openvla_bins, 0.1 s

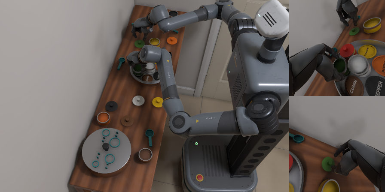R -23 -325 1605, -1 55 83, -86 -43 28, 18, tips 17 23 123, 26 70 125, 6 44 74, -13 40 67. L -36 -147 1498, -1 57 82, 69 60 -40, 35, tips 16 -9 124, 26 -76 125, 6 -45 64, -14 -43 57. Base. Camera 1209, 0 -56 -83

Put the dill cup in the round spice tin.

128 128 128 128 128 128 48 128 128 128 128 128 128 128 128 128 128 128 128 128 128 128 128 128 128 53 128 128 128 128 128 128 128 128 128 128 128 128 128 128 128
